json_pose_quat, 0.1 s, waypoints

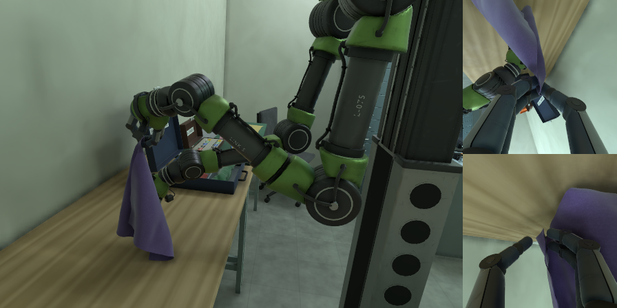R 619 71 892, 36 68 -64, -89 46 0, 23, tips 0 -20 145, 12 19 146, -12 19 146. L 562 101 1148, 45 -49 -74, 89 15 44, 0, tips 0 3 145, 12 -3 147, -12 -3 146. Base. Camera 219 775 1356, 15 -94 -31, -98 -17 5
{"right": {"position": [0.619, 0.071, 0.892], "rotation": [0.362, -0.470, 0.775, 0.217], "gripper": 0.023, "thumb": [0.000, -0.020, 0.145], "index": [0.012, 0.019, 0.146], "middle": [-0.012, 0.019, 0.146]}, "left": {"position": [0.562, 0.101, 1.148], "rotation": [0.357, 0.651, 0.670, -0.021], "gripper": 0.000, "thumb": [0.000, 0.003, 0.145], "index": [0.012, -0.003, 0.147], "middle": [-0.012, -0.003, 0.146]}, "base": [0.000, 0.000, 0.000]}

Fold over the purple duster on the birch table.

{"right": {"position": [0.621, 0.073, 0.892], "rotation": [0.361, -0.473, 0.774, 0.217], "thumb": [0.000, -0.020, 0.146], "middle": [-0.012, 0.020, 0.146]}, "left": {"thumb": [0.000, -0.027, 0.124], "index": [0.012, 0.024, 0.131], "middle": [-0.012, 0.019, 0.133]}, "base": [0.000, 0.001, 0.000]}
